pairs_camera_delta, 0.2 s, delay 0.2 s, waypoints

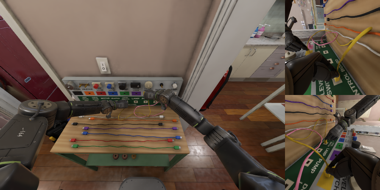R 41 7 706, 0 -8 100, -100 -1 0, 0, tips 15 31 105, 15 44 106, 6 38 53, -8 35 47, -19 35 42. L -140 76 775, 1 -8 100, -100 -2 1, 0, tips 16 -33 105, 14 -46 106, 6 -37 53, -8 -34 48, -18 -34 44. Base. Head 0 45. Camera 1464, 0 -71 -70

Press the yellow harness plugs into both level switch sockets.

R: position x=+2 y=-5 z=+13 rotation rx=+0.1 ry=-0.1 rz=-0.2 thumb thumb_x=+2 thumb_y=+33 thumb_z=-18 index index_x=+6 index_y=-31 index_z=-20 middle middle_x=+0 middle_y=-1 middle_z=+1 ring ring_x=+0 ring_y=-1 ring_z=+1 little little_x=+0 little_y=-1 little_z=+1 | L: position x=+2 y=+11 z=-4 rotation rx=+0.3 ry=+0.0 rz=-0.9 grip=+2 thumb thumb_x=-3 thumb_y=+8 thumb_z=-1 index index_x=-1 index_y=-7 index_z=-1 middle middle_x=+0 middle_y=+0 middle_z=+7 ring ring_x=+0 ring_y=+1 ring_z=+5 little little_x=+1 little_y=+1 little_z=+6 | base forward=+0 left=+0 turn_left=+0.0 | head pan=+0.1 tilt=+0.1
